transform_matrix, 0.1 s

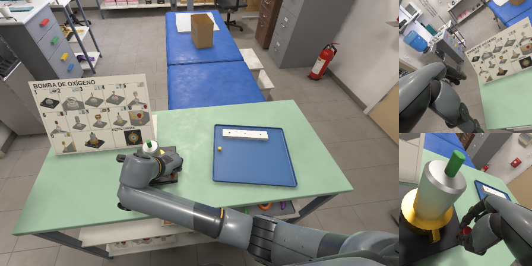R 467 53 64, 1 1 -100, 71 -70 0, 0, tips 17 35 122, 25 59 123, 6 45 63, -14 43 56. L 362 425 454, -1 0 -100, -95 -30 1, 96, tips 17 13 122, 29 -106 123, 6 -107 125, -18 -107 121. Base. Head -8 50. Camera 129 -6 679, 63 -9 -77, -14 -99 0
right matrix: 0.701 0.713 0.010 0.467 0.713 -0.701 0.006 0.053 0.011 0.003 -1.000 0.064; gripper: 0.000; thumb: 0.017 0.035 0.122; index: 0.025 0.059 0.123; middle: 0.006 0.045 0.063; ring: -0.014 0.043 0.056
left matrix: 0.301 -0.954 -0.010 0.362 -0.954 -0.301 -0.003 0.425 0.000 0.011 -1.000 0.454; gripper: 0.096; thumb: 0.017 0.013 0.122; index: 0.029 -0.106 0.123; middle: 0.006 -0.107 0.125; ring: -0.018 -0.107 0.121
base: 0.000 0.000 0.000
head: -0.138 0.879

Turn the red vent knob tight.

right matrix: 0.720 0.694 0.000 0.463 0.694 -0.720 -0.002 0.045 -0.001 0.001 -1.000 0.063; thumb: 0.019 0.053 0.116; index: 0.024 0.041 0.116; ring: -0.013 0.042 0.057
head: -0.136 0.878
